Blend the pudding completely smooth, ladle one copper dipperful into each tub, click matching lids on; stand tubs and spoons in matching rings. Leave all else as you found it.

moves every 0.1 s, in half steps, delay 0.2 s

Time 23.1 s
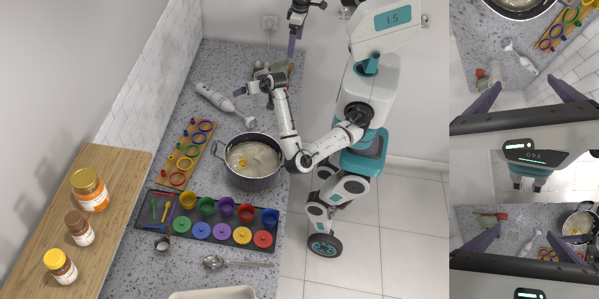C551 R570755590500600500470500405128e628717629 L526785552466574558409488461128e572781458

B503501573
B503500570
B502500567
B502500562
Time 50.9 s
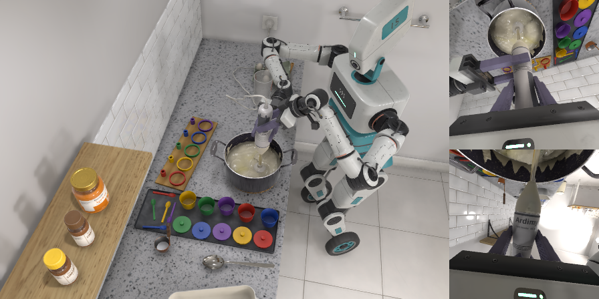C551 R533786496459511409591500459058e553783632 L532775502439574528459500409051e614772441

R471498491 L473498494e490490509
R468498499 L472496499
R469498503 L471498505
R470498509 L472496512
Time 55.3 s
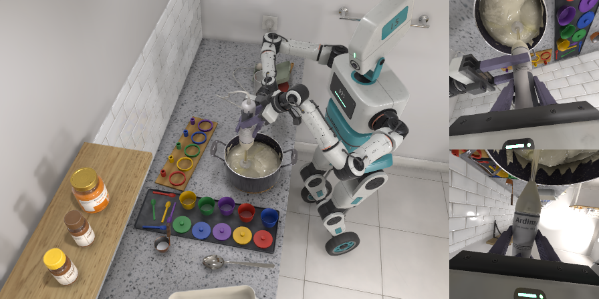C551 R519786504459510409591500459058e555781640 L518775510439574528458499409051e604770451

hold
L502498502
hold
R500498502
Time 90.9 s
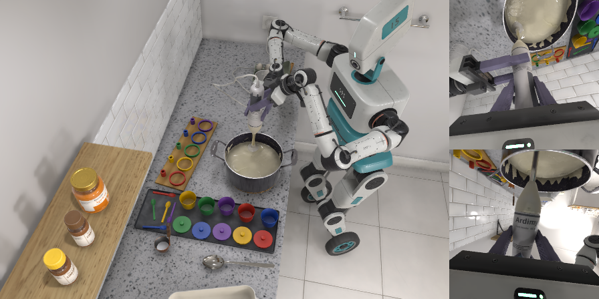C551 R530786524459510409591500459058e564778660 L530775531439574527458499409051e597772459

R541498482e489492480 L545498483
R540498478 L542498478
R537500474 L539498474
R535500469 L537498472
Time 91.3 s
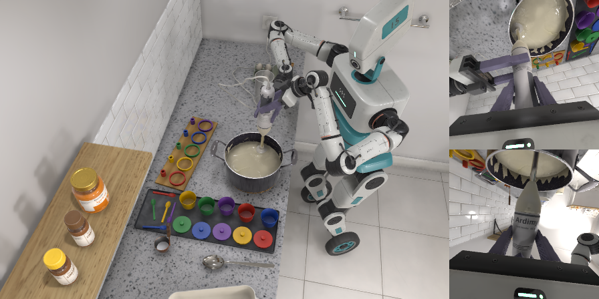C551 R540786521459510409591501459058e562778657 L539775527439574527458499409051e601773454

R532500465 L534498467
R528500462 L528498462
R523498459 L523498459
R519498457e483490444 L519498459
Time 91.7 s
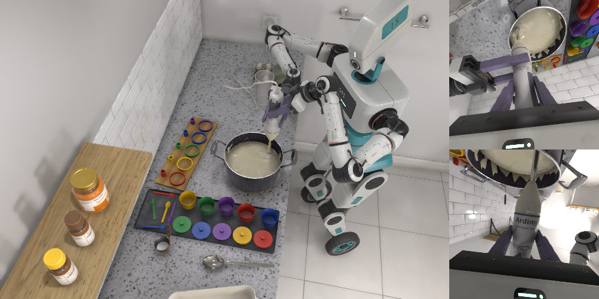C551 R546786513459510409591501459058e557778648 L546775520439574528458499409051e606775447

R514498454e483494444 L515498456
R509498455e487494445 L511496457
R504498464 L506496464
R500500474 L502500476
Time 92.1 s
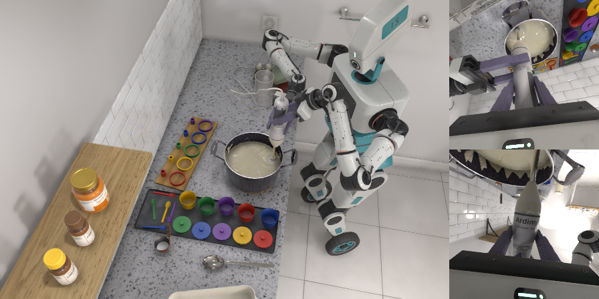C551 R549786504459510409591501459058e554777636 L549775510439574528458499409051e612777442

R500498486 L502498488
L503498496
hold
hold
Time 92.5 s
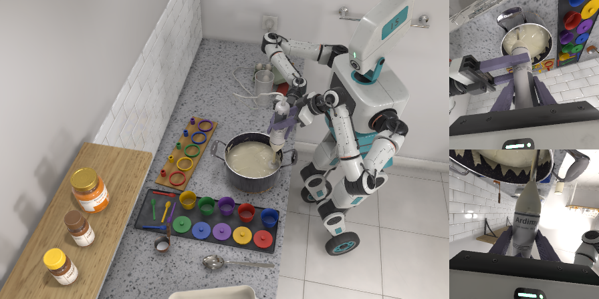C551 R549786500459510409591501459058e553777633 L549775507438574528458499409051e614778440

R500498488 L502498490
R498498477 L499498480
R493498466 L493498466
R488498460 L488498462
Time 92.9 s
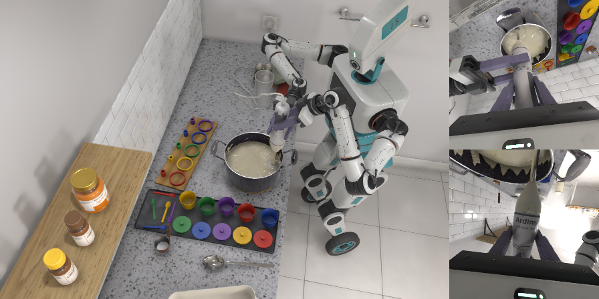C551 R549786498459510409591501459058e553777631 L549775505438574528458499409051e615779439

R481498456 L482498459
R478498458e496502463 L480498460
R474498461e497500467 L476496464
R469498465e499502471 L471498467
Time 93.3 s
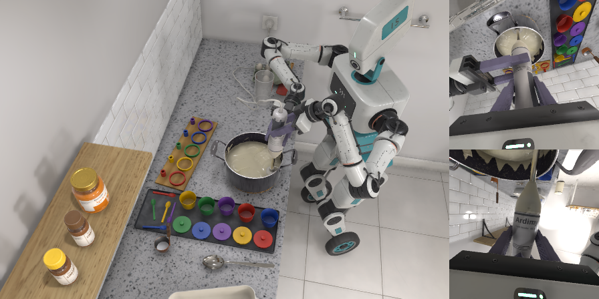C551 R545786490459511409591501459058e552777623 L545775496439574528458500409051e618780437

R464502470e500506474 L466500470
R460498473e502500478 L462498474
R457496477 L461496479e486494510
R456496483 L458494485e486492510
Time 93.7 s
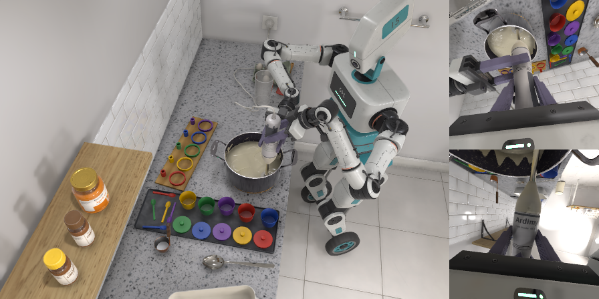C551 R538786483459511409591500459058e552776618 L537776489439574528458500409051e617781438

R455498489 L457496491
R453500492 L454498495
R452498498 L453496500
R453496504 L455496505
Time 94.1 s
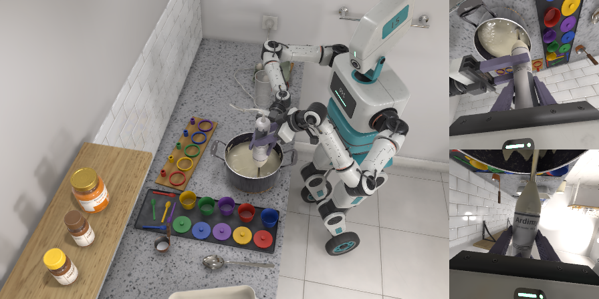C551 R528786480459511409591500459058e552777617 L528775487439575528458500409051e613779441

R454496509 L456494511
R455498515 L457496515
R456498519 L458496522
R458498523 L461496526
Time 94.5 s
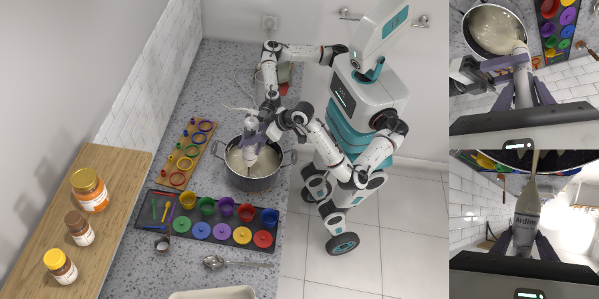C551 R518786482459511409591499459058e552777618 L518775488440575528458500409051e607777446

R463498530 L465496531
R466498533 L468496535
R470498538 L472496538
R473498540 L477494541
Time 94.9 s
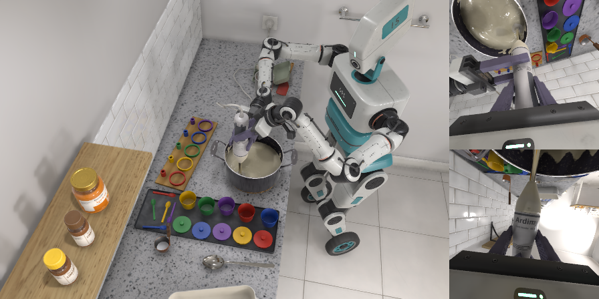C551 R510786488459510409591499459058e552776623 L510775494439575528458499409051e601775452

R479496543 L481494543
R483498544 L484496546
R488498547 L490496547
R494498548 L496496548
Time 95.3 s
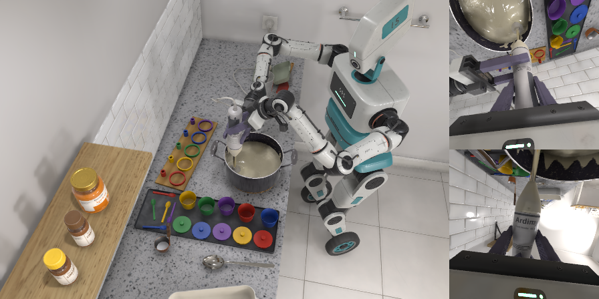C551 R506786497459510409591500459058e553776631 L505775503439575527458499409051e597774458

R500498547 L502496549
R505498545 L506496548e493492515
R511498544 L513496547
R515498543 L519496546
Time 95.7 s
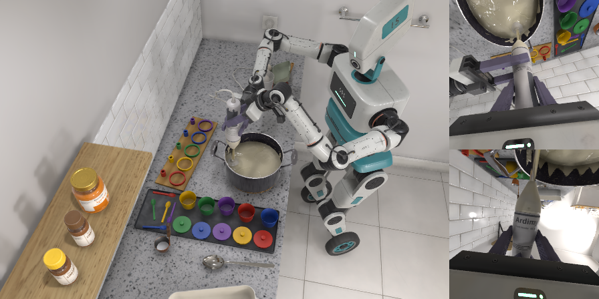C551 R506786507459510409591500459058e555775640 L505775513439574527458499409051e594773462

R522498542e516494541 L523496544
R524500540e516496539 L527498543
R528500537e516500537 L530498537
R533498532e517498535 L535498534
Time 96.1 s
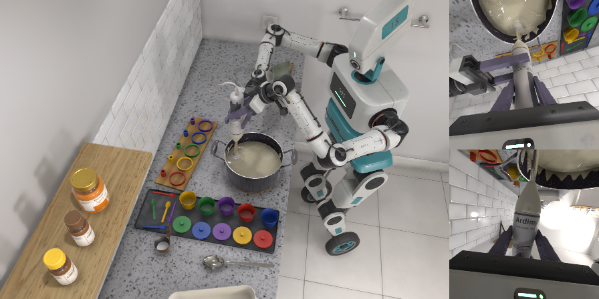C551 R510786516459510409591500459058e559775649 L509775522439574527458499409051e594772464

R536498528e517498533 L538496528
R541498525e516502529 L543496525
R541498519e514502527 L545496520
R544498515e511502518 L546498516
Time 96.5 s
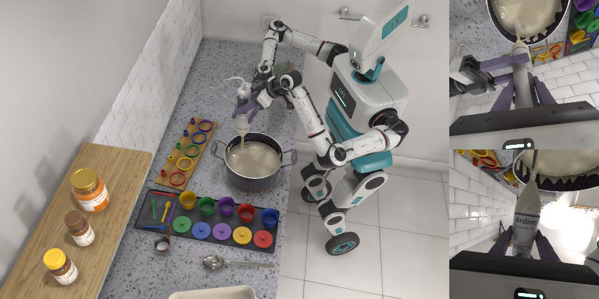C551 R518786522459510409591500459058e562776657 L517775529439574528458499409051e594773464

R545500509e508500511 L547498510
R546498503 L548498506
R545498499 L547496500
R546498493 L547498496
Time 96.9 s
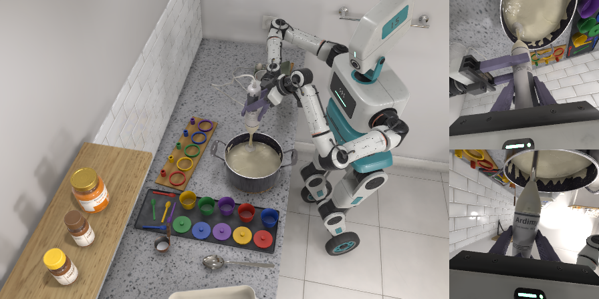C551 R527786524459510409591500459058e564776660 L527775531439574528458499409051e595773461

R544500489 L546498489
R543500485 L545498485
R533500485 L535498485
R522498487 L524498488
